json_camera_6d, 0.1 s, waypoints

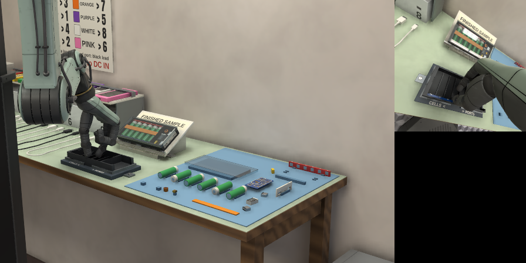R -288 55 1799, -18 97 14, 79 6 61, 4, tips 19 40 149, 21 73 150, 8 52 90, -13 48 79. Camera 596, 0 -96 -28
{"arm": {"position": [-0.288, 0.055, 1.799], "rotation": [-0.588, -0.218, 0.779, 0.789, 0.060, 0.612], "gripper": 0.004, "thumb": [0.019, 0.040, 0.149], "index": [0.021, 0.073, 0.150], "middle": [0.008, 0.052, 0.090], "ring": [-0.013, 0.048, 0.079]}}

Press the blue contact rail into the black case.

{"arm": {"position": [-0.289, 0.069, 1.803], "rotation": [-0.587, -0.219, 0.779, 0.789, 0.059, 0.611], "gripper": 0.004, "thumb": [0.019, 0.040, 0.149], "index": [0.021, 0.073, 0.150], "middle": [0.008, 0.052, 0.090], "ring": [-0.013, 0.048, 0.079]}}
